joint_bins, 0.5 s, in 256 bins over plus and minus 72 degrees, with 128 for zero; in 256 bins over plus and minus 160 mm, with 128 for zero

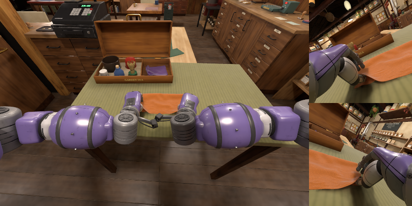R joints 102 34 -105 118 -1 -101 118, 546 -111 23, 51 -8 -86, 78 -38 50, 18, tips 15 30 124, 24 64 125, 6 64 125, -10 40 66. L joints 93 40 -96 121 -10 -85 105, 547 87 23, 52 -5 -85, -85 -16 -50, 18, tips 15 -30 124, 24 -64 126, 6 -64 126, -10 -40 65. Torso joints 358. Base. Head 3 48. Camera 186 4 435, 67 3 -74, 5 -100 0

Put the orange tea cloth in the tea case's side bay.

133 138 126 135 129 132 127 49 128 128 128 128 128 128 128 128 128 128 128 128 131 138 129 134 130 133 126 47 128 128 128 128 128 128 128 128 128 128 128 128 128 128 128 128 128 128
